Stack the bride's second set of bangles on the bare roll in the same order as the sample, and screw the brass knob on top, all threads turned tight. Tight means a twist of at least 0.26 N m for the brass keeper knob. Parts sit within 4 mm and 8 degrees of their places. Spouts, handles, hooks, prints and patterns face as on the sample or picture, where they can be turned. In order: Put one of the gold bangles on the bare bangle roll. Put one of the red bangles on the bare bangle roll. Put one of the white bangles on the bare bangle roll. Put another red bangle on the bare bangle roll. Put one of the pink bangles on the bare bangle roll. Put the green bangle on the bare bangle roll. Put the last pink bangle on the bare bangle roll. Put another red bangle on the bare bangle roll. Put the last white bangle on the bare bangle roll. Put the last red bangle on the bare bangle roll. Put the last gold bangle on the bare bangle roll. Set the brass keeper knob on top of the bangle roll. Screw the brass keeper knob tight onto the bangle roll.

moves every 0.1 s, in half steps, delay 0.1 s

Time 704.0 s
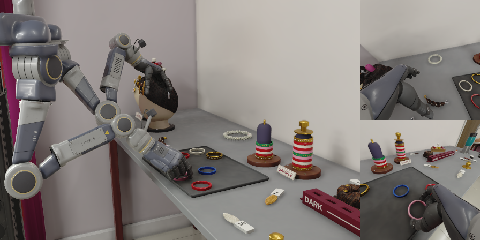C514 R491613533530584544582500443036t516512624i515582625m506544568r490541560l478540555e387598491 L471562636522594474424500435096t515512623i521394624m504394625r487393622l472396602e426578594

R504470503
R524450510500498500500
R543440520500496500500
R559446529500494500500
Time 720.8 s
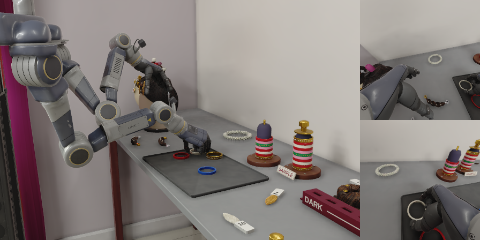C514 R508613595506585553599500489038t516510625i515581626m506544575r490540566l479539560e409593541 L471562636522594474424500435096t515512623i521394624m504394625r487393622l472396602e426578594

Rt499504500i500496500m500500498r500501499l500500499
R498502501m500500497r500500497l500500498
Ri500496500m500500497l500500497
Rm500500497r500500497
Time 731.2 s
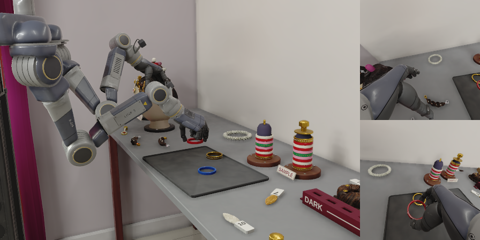C514 R507597580504590542599500488036t515511625i515581626m506544568r490541561l479540555e414591544 L471562636522594474424500435096t515512623i521394624m504394625r487393622l472396602e426578594

R585444476499508498500
R585446476501508497500
R585446476502508499500
R586448478500508500500e573432513
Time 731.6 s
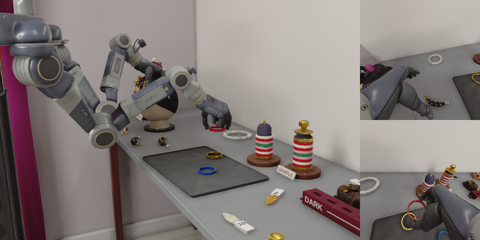C514 R527585575507591542599500483036t515511625i515581626m506544568r490541561l479540555e430579551 L471562636522594474424500435096t515512623i521394624m504394625r487393622l472396602e426578594

R590456476499508498500
R591468475501508497500
R593482474502506499500
R590492476500506500500
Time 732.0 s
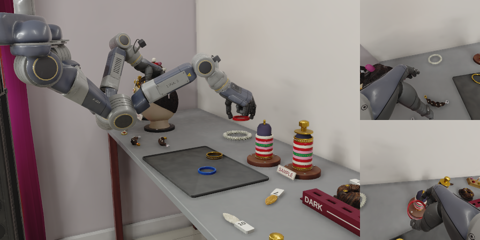C514 R547576570509591541597500478036t515511625i515581626m506544568r490541561l479540555e446565551 L471562636522594474424500435096t515512623i521394624m504394625r487393622l472396602e426578594

R568498483
R543500490501504497500
R518500495501502497500
hold
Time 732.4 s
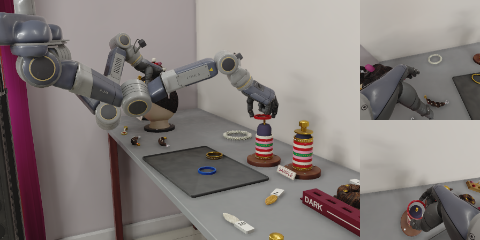C514 R563575567510591541597501475036t515511625i515581626m506544568r490541561l479540555e457554546 L471562636522594474424500435096t515512623i521394624m504394625r487393622l472396602e426578594

R498498501
hold
hold
R497508499
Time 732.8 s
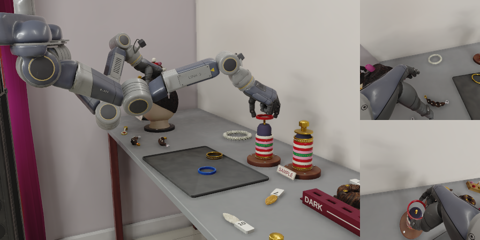C514 R563575566511591541597500475036t515511625i515581626m506544568r490541561l479540555e458554545 L471562636522594474424500435096t515512623i521394624m504394625r487393622l472396602e426578594

R496518500
R496534500
R497544499
R499546498
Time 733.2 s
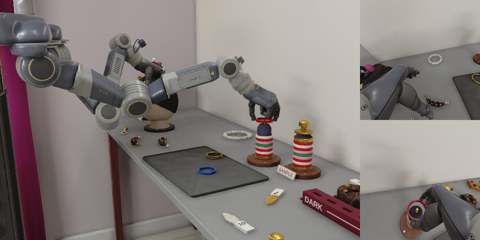C514 R563579566511591541597500475036t515511625i515581626m506544568r490541561l479540555e457556545 L471562636522594474424500435096t515512623i521394624m504394625r487393622l472396602e426578594

R499538498
R497528499
R497518499t500503500i501497500
R496508497t500501500i500499500
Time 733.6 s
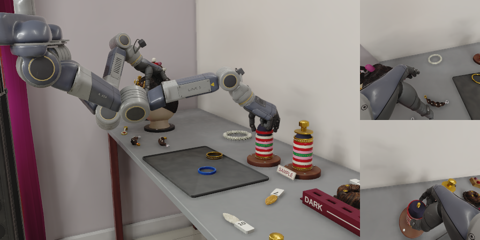C514 R563588566511591541597500475036t515511625i515581626m506544568r490541561l479540555e456559544 L471562636522594474424500435096t515512623i521394624m504394625r487393622l472396602e426578594

R495502496t500499500i500501500
R495500496t500498500i500502500
Rt500496500i500503500
Rt500496500i500504500
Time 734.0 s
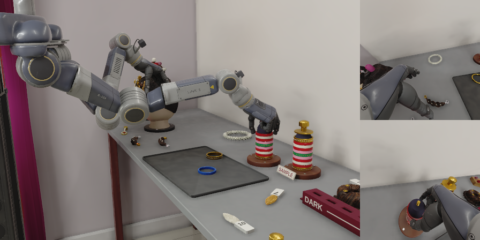C514 R563589566511591541597500475038t515510625i515582626m506544568r490541561l479540555e455560544 L471562636522594474424500435096t515512623i521394624m504394625r487393622l472396602e426578594

Rt500498500i500504500m500500502r500500502l500500501
Rt500499500m500500504l500500502
Rm500500504
R497496499m500500503r500500502l500500502
Rm500500502
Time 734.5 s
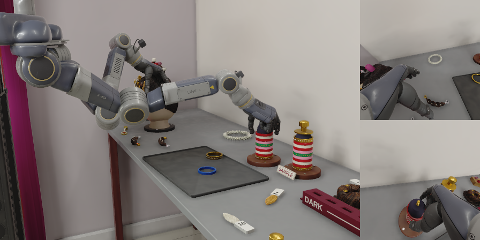C514 R563589566511591541597500475044t515506625i515587626m506543572r490541563l479540557e455560544 L471562636522594474424500435096t515512623i521394624m504394625r487393622l472396602e426578594

Rr500500502
Rr500500502l500499501
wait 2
R494496485l501500501
R485494469500502500500
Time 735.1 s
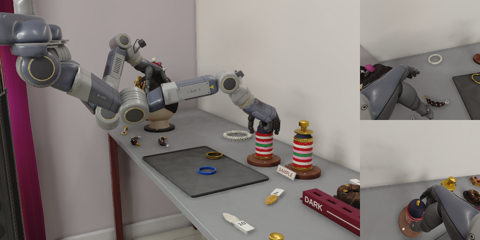C514 R563589566511591541597500475044t515506625i515587626m506543574r490541566l478539559e455560544 L471562636522594474424500435096t515512623i521394624m504394625r487393622l472396602e426578594

R469496451500504500500
R451500447500506500500e465542508
R432514480498508501500
R421528523498508501500
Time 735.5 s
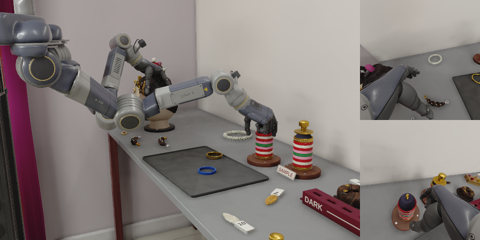C514 R557588557512590541596500472044t515506625i515587626m506543574r490541566l479539560e450567544 L471562636522594474424500435096t515512623i521394624m504394625r487393622l472396602e426578594

R420534550498508501500
R423536560498508501500
R426538561498508501500
R427538558498508501500
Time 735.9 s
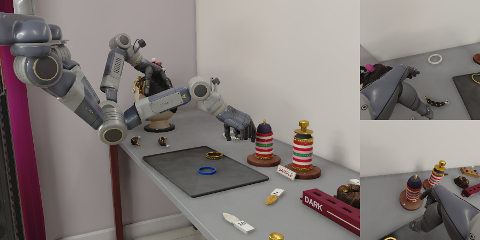C514 R541595565515591539594500466044t515506625i515587626m506543574r490541566l479539560e435578548 L471562636522594474424500435096t515512623i521394624m504394625r487393622l472396602e426578594

R430538556498508501500
R435536552499506503500
R450528539
R470518525498502501500
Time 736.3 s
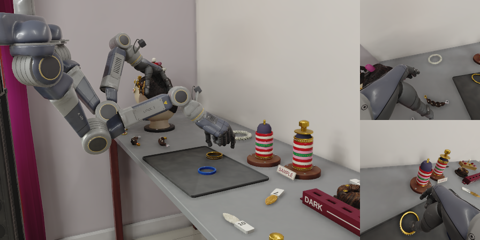C514 R526604577516592537592500460044t515506625i515587626m506543574r490541566l479539560e422585549 L471562636522594474424500435096t515512623i521394624m504394625r487393622l472396602e426578594

R486510512
hold
hold
hold
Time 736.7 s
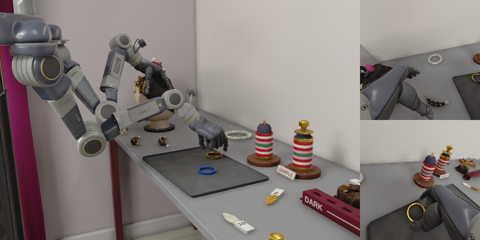C514 R522607580516592536591500459044t515506625i515587626m506543574r490541566l479539560e418587548 L471562636522594474424500435096t515512623i521394624m504394625r487393622l472396602e426578594

R498504496
R498514496
R497522499
R497524499
R497520499
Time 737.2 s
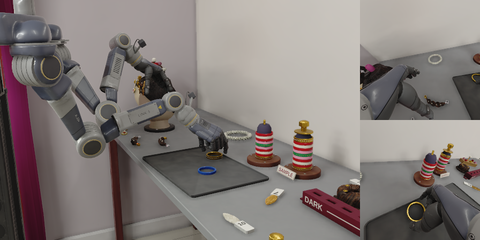C514 R522609580516592536591500459044t515506625i515587626m506543574r490541566l479539560e418587547 L471562636522594474424500435096t515512623i521394624m504394625r487393622l472396602e426578594

R499512498t500502500i500497500
R500506500t500503500
Ri500496500
R497500499t500503500i500496500
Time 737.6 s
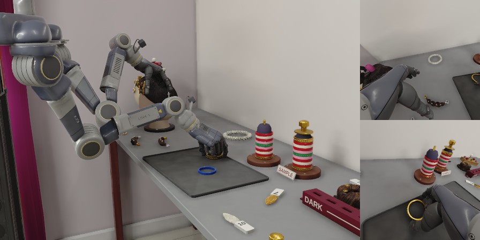C514 R522613580516592536591500459042t515507625i515585626m506543574r490541566l479539560e417588546 L471562636522594474424500435096t515512623i521394624m504394625r487393622l472396602e426578594

Ri500496500
Ri500496500
Rt499503500i500495500
Ri500495500
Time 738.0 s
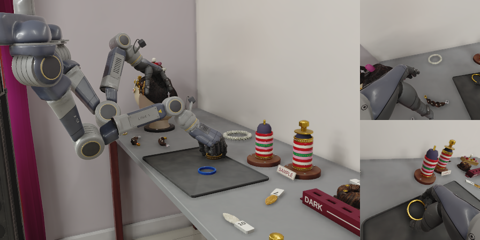C514 R522613580516592536591500460038t516509625i515580626m506543574r490541566l479539560e417588546 L471562636522594474424500435096t515512623i521394624m504394625r487393622l472396602e426578594

Rt499500500i500498500
Rt500504500i501496500m500500498r500500498l500500498
Rm500500497r500500497
R499498498m500500497l500500497
R500484500i500496499m500500497r500500497
R504464498t500505499l500500498
R517438493502498499500e522476524
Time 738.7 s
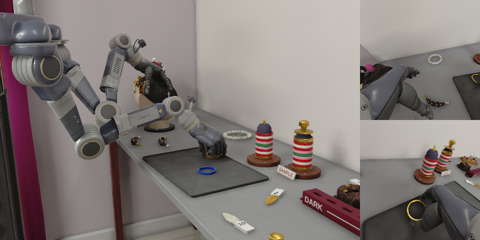C514 R522612580516592536591500460037t516509625i516579626m506543570r491541563l479540557e418588547 L471562636522594474424500435096t515512623i521394624m504394625r487393622l472396602e426578594

R532420487502496499500
R548412483500494500500
R557414480500492500500t500504500i500495500m500500499r499501499
R561414478500490500500
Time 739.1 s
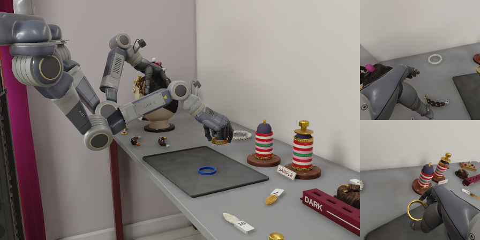C514 R528596578515592537592500462037t516509624i515579625m506543569r491540562l479540556e426581552 L471562636522594474424500435096t515512623i521394624m504394625r487393622l472396602e426578594

R564416476500490500500
R571428472500490500500
R579444470499492498500
R587464468501492497500
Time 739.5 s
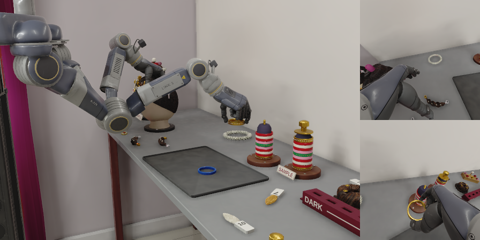C514 R543579573512592538595501469037t516509624i515579626m506543568r490541561l479540556e442567554 L471562636522594474424500435096t515512623i521394624m504394625r487393622l472396602e426578594

R586484469502492499500
R566496475
R542498486
R519500494501500497500
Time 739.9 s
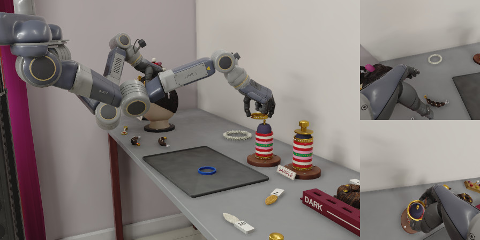C514 R561575567509592538597501474037t515509624i515579626m506543568r490541561l479540556e456554547 L471562636522594474424500435096t515512623i521394624m504394625r487393622l472396602e426578594

hold
hold
hold
hold
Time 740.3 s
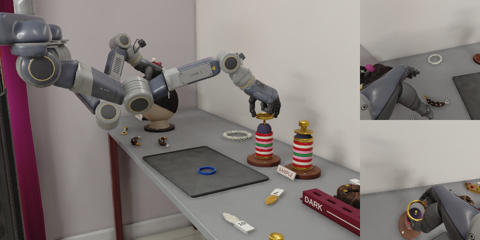C514 R564575566510592539597500474037t515509624i515579626m506543568r490541561l479540556e458552545 L471562636522594474424500435096t515512623i521394624m504394625r487393622l472396602e426578594

hold
hold
R497500499
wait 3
R496510502
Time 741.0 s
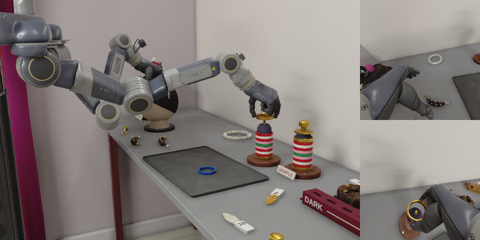C514 R564575566510592539597500474037t515509624i515579626m506543568r490541561l479540556e458553545 L471562636522594474424500435096t515512623i521394624m504394625r487393622l472396602e426578594

R496522502
R496540500
R497548499
R497542499
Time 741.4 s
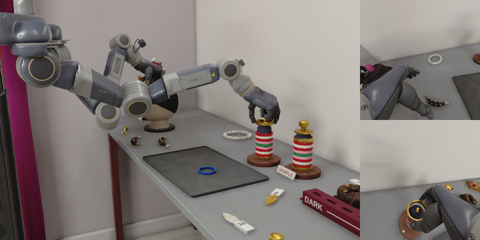C514 R564582567510592539597500474037t515509624i515579626m506543568r490541561l479540556e457555545 L471562636522594474424500435096t515512623i521394624m504394625r487393622l472396602e426578594

R497524499500500500500t500504500i500497499
R495510496t500501500i500499500
R496502493t500499500i500501500
Rt500498500i500502500
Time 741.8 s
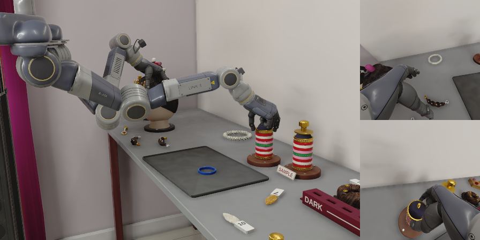C514 R563587566510592538597500474038t515509624i515579625m506543568r490541561l479540556e456558544 L471562636522594474424500435096t515512623i521394624m504394625r487393622l472396602e426578594

Rt500496500i500503500
R497498499t500495500i500504500
Rt500497500i500507500m500500503r500500502l500500502
Rt500501500m500500504r500499503
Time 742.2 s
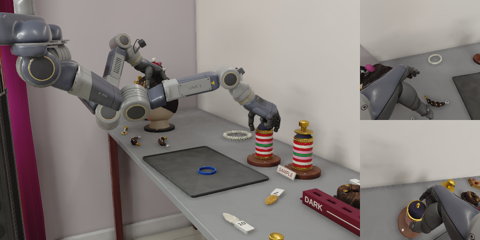C514 R563587566510592538597500474044t515504624i515583625m506543568r490541561l479540556e456558544 L471562636522594474424500435096t515512623i521394624m504394625r487393622l472396602e426578594

Rm500500504r500499503
R496494493m500500503r500500502l500500502 L500498491
R492488481r500500502 L503496473
R488472466e499500503 L508496448
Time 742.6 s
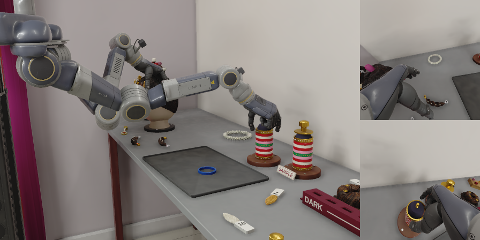C514 R563586565510592538597500474044t515506624i515588625m506543573r490541564l478539558e456558544 L472562634522594474424500434096t515512623i521394624m504394625r487393622l472396602e426578593

R485448451l501500501 L514496422e472502445
R483428448r500500501 L515498419e468494429
R485420451 L510500435e471490438
R487432459 L505502463e479494461
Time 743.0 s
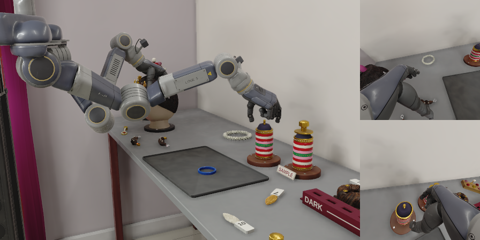C514 R560574555511592539597500474044t515506624i515588625m506543574r490540566l479539559e456557544 L475562619522594474424500435096t515512623i521394624m504394625r487393622l472396602e421578583

R490458469 L500502487e491496484
R493482479
hold
L498498501
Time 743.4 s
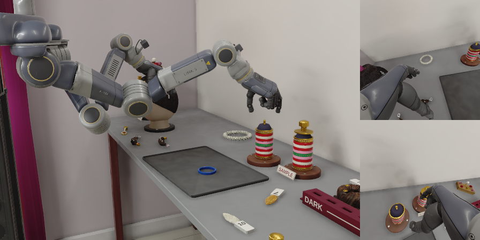C514 R559567549510592538597500474044t515506624i515588625m506543574r490540566l479539560e458555543 L475562616522594474424500434096t515512623i521394624m504394625r487393622l472396602e418577578

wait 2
Rt500499500i501501500m500500501
Rt500496501i502505501m499501512
Rt500489500i505511500m499515535
Rt500485499i506512499m499537546
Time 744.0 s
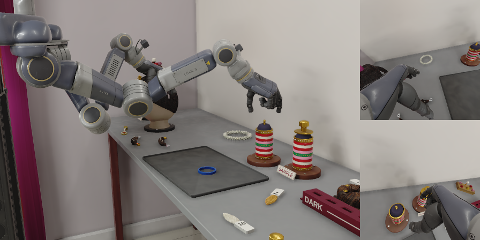C514 R559567549510592539597500474049t515503625i516592626m506543582r490540566l479539560e458555543 L475562616522594474424500435096t515512623i521394624m504394625r487393622l472396602e418577578

Rt500487498i507512498m501557536
Rm501547516
Rm501528502
hold
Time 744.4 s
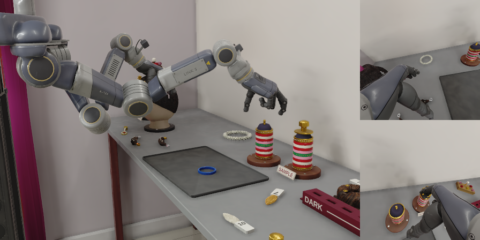C514 R559567549510592539597500474096t515489623i524605624m506600626r490540566l479539560e458555543 L475562616522594474424500435096t515512623i521394624m504394625r487393622l472396602e418577578

Rt500499500
hold
hold
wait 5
R493502483t500511501i500490501m500494500
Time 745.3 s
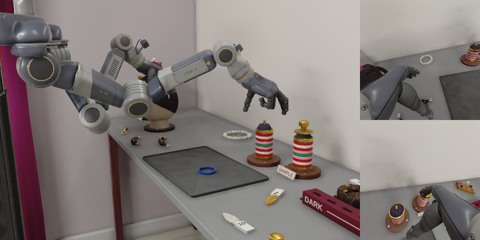C514 R559567549510592539597500474096t515488623i524606624m506606625r490540566l479539560e458555543 L475562616522594474424500435096t515512623i521394624m504394625r487393622l472396602e418577578

R491506462498500501500t500517501i500484501m500488500
R487512434494500501500t500515501i500486501m500488500
R483516411494498501500t500513500i500487500m500488500
R481518399492498502500t500514500i500487500m500488500
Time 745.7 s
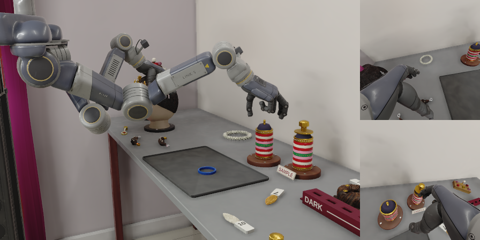C514 R557569539510593536597500475073t515504624i524590625m506594625r490540566l479539560e458557541 L475562616522594474424500435096t515512623i521394624m504394625r487393622l472396602e418577578

R481520394490500503500t500513500i500488500m500488500
R480520397490500503500t500504500i500495500m500488500
R480520397490498503500t500502500i500496500m500495500
R480520397489498501500t500502500m500495500e510506460
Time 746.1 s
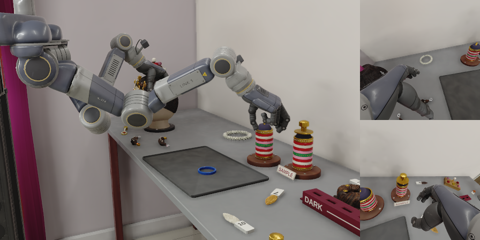C514 R554574516508595530597500475047t515516624i524577625m506579625r490540566l479539560e460561532 L475562616522594474424500435096t515512623i521394624m504394625r487393622l472396602e418577578

R480520397488498502500t500502500m500499500r500500499
R480518397488498502500t500503500i500497500m500498500r500500497l500500498
R480518397488500502500t500501500i500499500r500499500l500499500
R481520399489500504500t500504500i500498500m500497500r500500499l500500499
